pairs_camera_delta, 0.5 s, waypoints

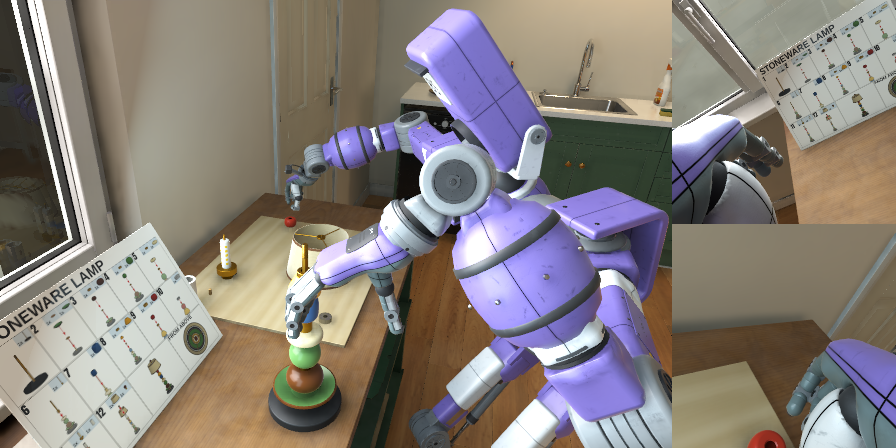R -146 -53 1571, -19 92 36, -38 -40 83, 19, tips 17 23 107, 17 70 108, 6 44 74, -10 41 66. L 13 117 585, -3 90 44, 100 6 -7, 96, tips 15 12 123, 21 -106 124, 4 -106 125, -13 -107 122. Base. Camera 722, 3 -90 -44

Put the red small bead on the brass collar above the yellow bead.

R: position x=-2 y=-1 z=+11 rotation rx=+0.6 ry=+1.8 rz=+1.1 grip=+1 thumb thumb_x=+0 thumb_y=+0 thumb_z=+0 middle middle_x=+0 middle_y=+0 middle_z=-1 ring ring_x=+0 ring_y=+0 ring_z=+0 | L: position x=+0 y=+0 z=+0
